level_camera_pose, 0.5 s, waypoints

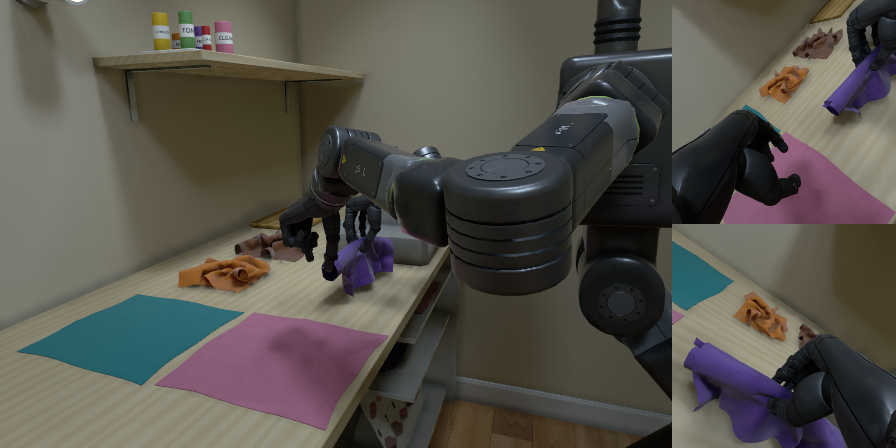R 33 289 1015, -26 96 6, -85 -26 46, 11, tips 15 24 125, 23 50 125, 3 50 127, -13 56 121, -28 49 109. L -34 249 778, 3 99 14, 65 9 -75, 19, tips 15 -23 124, 16 -70 125, 6 -43 74, -10 -40 66, -21 -39 59. Base. Camera 1191, 0 24 97, 100 2 0
R508572504474596506415474546011t500500500i500500500m500500500r500500500l500500500 L491562444503599514565509425019t500500500i500500500m500500500r500500500l500500500 B500500500

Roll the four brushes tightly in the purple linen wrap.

R508571504474596506415474546000t501517496i498491497m501494497 Li500499500m500499500
